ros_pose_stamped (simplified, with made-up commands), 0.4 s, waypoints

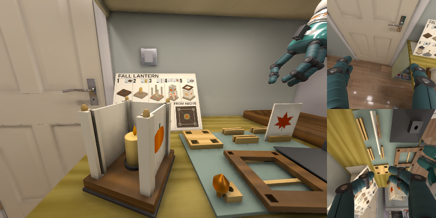R 541 -357 222, 3 44 -90, -100 3 -2, 32, tips 0 -25 146, 12 23 147, -12 24 147. L 318 472 316, 75 15 -64, 21 -98 1, 126, tips 0 75 145, 12 -74 147, -12 -74 147. Base. Head 0 14. Camera 200 0 214, 97 0 -24, 0 -100 0
right_pose: {position: {x: 0.5411, y: -0.3570, z: 0.2219}, orientation: {x: -0.680, y: 0.697, z: 0.152, w: 0.168}}
right_gripper: {position: 0.0317}
right_thumb: {thumb_x: 0.0000, thumb_y: -0.0251, thumb_z: 0.1458}
right_index: {index_x: 0.0115, index_y: 0.0233, index_z: 0.1468}
right_middle: {middle_x: -0.0115, middle_y: 0.0239, middle_z: 0.1466}
left_pose: {position: {x: 0.3179, y: 0.4719, z: 0.3164}, orientation: {x: -0.900, y: -0.097, z: -0.423, w: 0.040}}
left_gripper: {position: 0.1261}
left_thumb: {thumb_x: 0.0000, thumb_y: 0.0751, thumb_z: 0.1454}
left_index: {index_x: 0.0115, index_y: -0.0741, index_z: 0.1465}
left_middle: {middle_x: -0.0115, middle_y: -0.0741, middle_z: 0.1465}
base: {forward: 0.0000, left: 0.0000, turn_left: 0.000}
head: {pan: -0.001, tilt: 0.245}

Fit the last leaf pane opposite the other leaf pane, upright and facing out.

right_pose: {position: {x: 0.5507, y: -0.4106, z: 0.1819}, orientation: {x: -0.720, y: 0.662, z: 0.139, w: 0.155}}
right_gripper: {position: 0.0323}
right_thumb: {thumb_x: 0.0000, thumb_y: -0.0252, thumb_z: 0.1458}
right_index: {index_x: 0.0115, index_y: 0.0237, index_z: 0.1469}
right_middle: {middle_x: -0.0115, middle_y: 0.0241, middle_z: 0.1471}
left_pose: {position: {x: 0.3182, y: 0.4720, z: 0.3163}, orientation: {x: -0.900, y: -0.097, z: -0.423, w: 0.040}}
base: {forward: -0.0002, left: 0.0002, turn_left: 0.000}
